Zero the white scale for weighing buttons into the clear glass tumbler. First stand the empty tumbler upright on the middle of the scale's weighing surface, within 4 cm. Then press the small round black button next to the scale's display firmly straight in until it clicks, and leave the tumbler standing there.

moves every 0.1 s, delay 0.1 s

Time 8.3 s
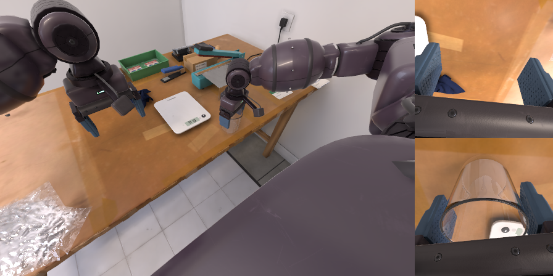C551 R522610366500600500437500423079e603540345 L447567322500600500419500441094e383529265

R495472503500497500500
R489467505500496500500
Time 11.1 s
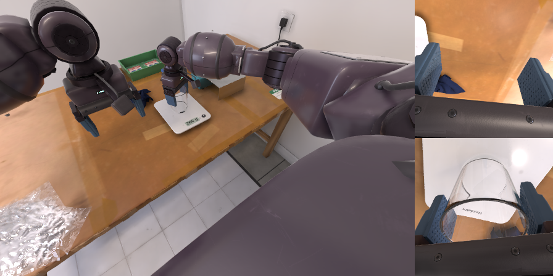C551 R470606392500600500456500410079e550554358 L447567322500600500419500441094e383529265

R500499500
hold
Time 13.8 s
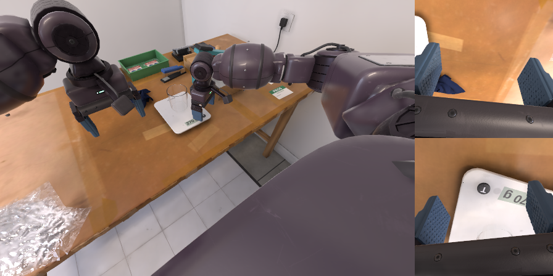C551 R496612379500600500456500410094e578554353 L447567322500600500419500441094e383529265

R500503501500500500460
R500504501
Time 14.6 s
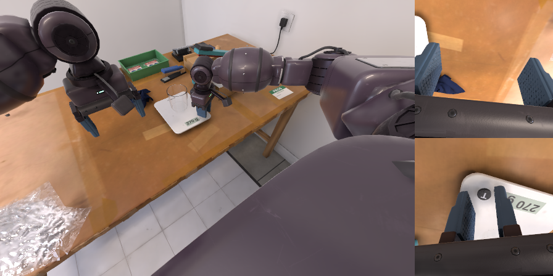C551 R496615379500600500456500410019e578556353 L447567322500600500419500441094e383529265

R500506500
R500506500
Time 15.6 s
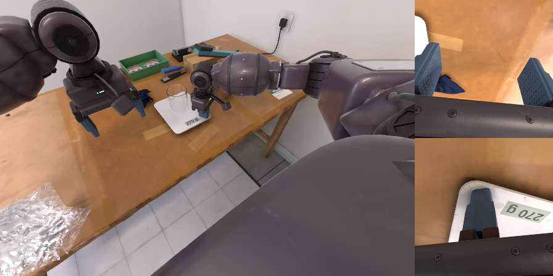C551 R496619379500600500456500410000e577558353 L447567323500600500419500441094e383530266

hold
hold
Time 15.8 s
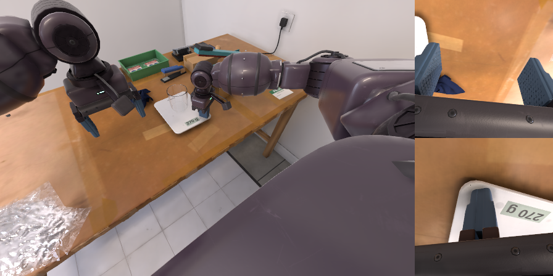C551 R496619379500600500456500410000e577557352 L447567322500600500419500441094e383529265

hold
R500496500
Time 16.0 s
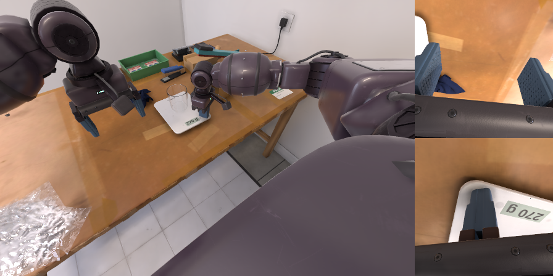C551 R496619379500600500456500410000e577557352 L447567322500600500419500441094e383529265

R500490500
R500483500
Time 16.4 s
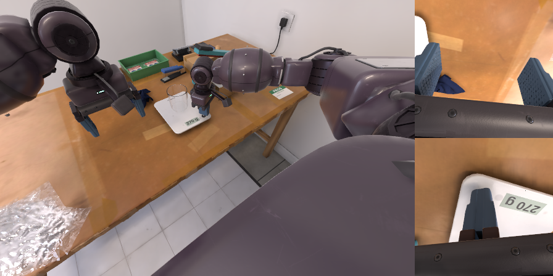C551 R496614379500600500456500410000e578556353 L447567322500600500419500441094e383529265

hold
hold
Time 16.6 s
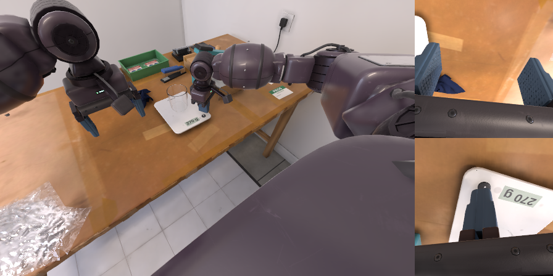C551 R496612379500600500456500410000e578554353 L447567322500600500419500441094e383529265

hold
R505492497500500500540
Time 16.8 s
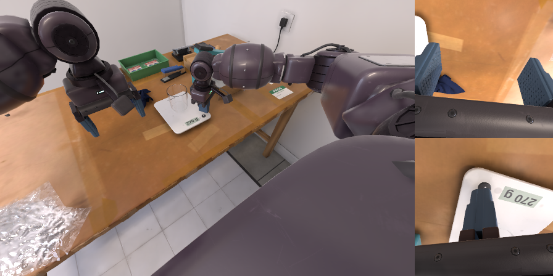C551 R496612379500600500456500410000e578554353 L447567322500600500419500441094e383529265

R512482494500500500540
R521471490500500500540
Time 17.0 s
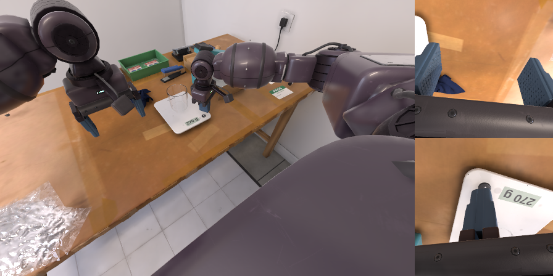C551 R498610378500600500456500410000e579554353 L447567322500600500419500441094e384529265

R526465488500500500540
R526463487500500500540 L500500500
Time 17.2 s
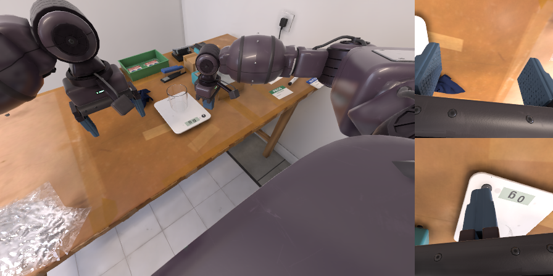C551 R502603376500600500456500410001e583550353 L447567322500600500419500441094e383529265

R524466488500500500540
R519474491499500500540
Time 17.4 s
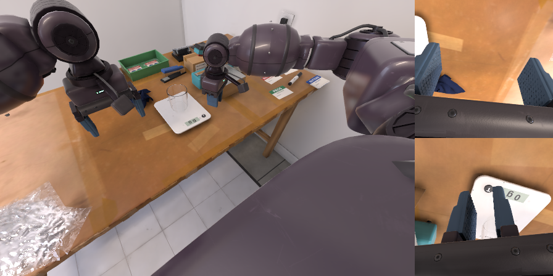C551 R507596374500600501456501410030e589544352 L447567322500600500419500441094e383529265

R513481494499500500540
R506491497499500499540
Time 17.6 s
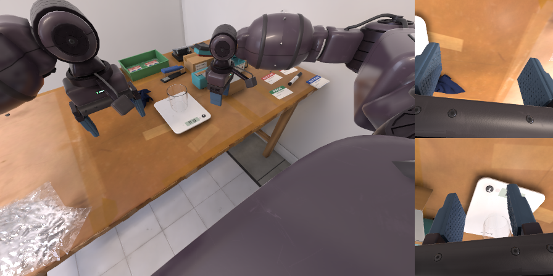C551 R511591372500600500456500410059e594539350 L447567322500600500419500441094e383529265

R502497499500500499527
hold
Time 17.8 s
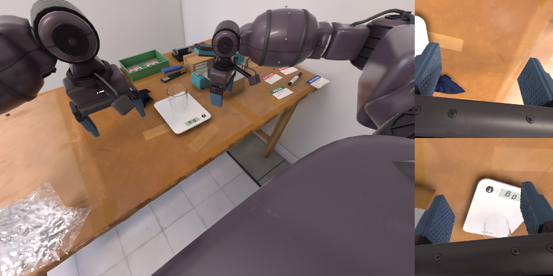C551 R512589372500600500456500410088e595537350 L447567322500600500419500441094e383529265

hold
hold
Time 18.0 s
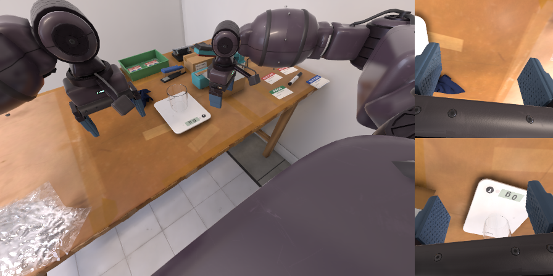C551 R512589372500600500456500410093e595537350 L447567322500600500419500441094e383529265

hold
R500500500
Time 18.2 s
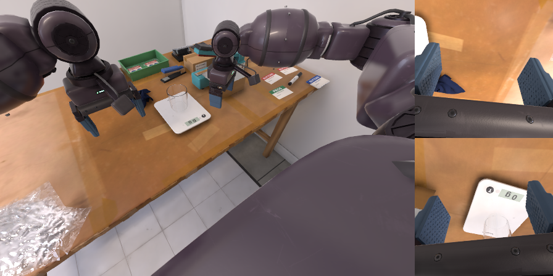C551 R512589372500600500456500410093e595537350 L447567322500600500419500441094e383529265

hold
hold
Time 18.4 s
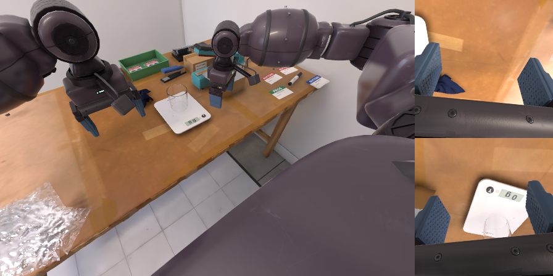C551 R512589372500600500456500410093e595537350 L447567322500600500419500441094e383529265

hold
hold
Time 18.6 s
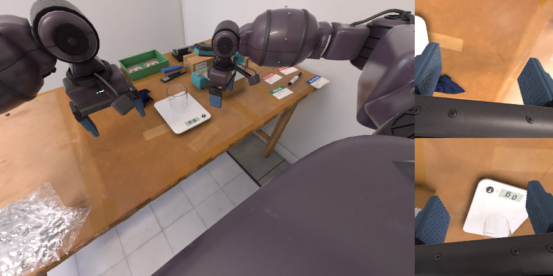C551 R512589372500600500456500410093e595537350 L447567322500600500419500441094e383529265

done
